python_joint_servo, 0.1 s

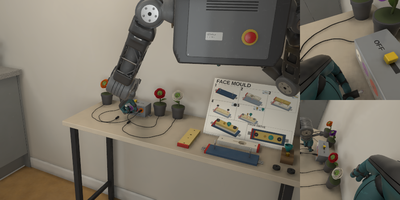R joints 28 17 -44 132 24 -101 25, 391 -1 383, 0 0 -100, 81 59 -1, 96, tips 15 -12 123, 21 106 124, 4 106 125, -13 107 122. L joints 8 23 -7 73 11 -60 84, 534 400 31, 20 -41 -89, -30 -89 34, 1, tips 18 -34 106, 18 -57 108, 7 -44 65, -10 -42 58. Torso joints 548. Camera -984 141 661, 94 10 -33, 11 -99 2
right.servo_j([0.488, 0.293, -0.764, 2.312, 0.425, -1.771, 0.435])
right.gripper.move(0.096)
right.move_thumb(0.015, -0.012, 0.123)
right.move_index(0.021, 0.106, 0.124)
right.move_middle(0.004, 0.106, 0.125)
right.move_ring(-0.013, 0.107, 0.122)
left.servo_j([0.135, 0.408, -0.120, 1.272, 0.190, -1.041, 1.473])
left.gripper.move(0.001)
left.move_thumb(0.018, -0.034, 0.106)
left.move_index(0.018, -0.057, 0.108)
left.move_middle(0.007, -0.044, 0.065)
left.move_ring(-0.010, -0.042, 0.058)
torso.move(0.548)

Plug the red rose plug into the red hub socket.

left.servo_j([0.177, 0.385, -0.128, 1.233, 0.169, -1.048, 1.492])
left.gripper.move(0.000)
left.move_thumb(0.019, -0.038, 0.105)
left.move_index(0.019, -0.054, 0.106)
left.move_middle(0.006, -0.044, 0.066)
left.move_ring(-0.010, -0.042, 0.059)
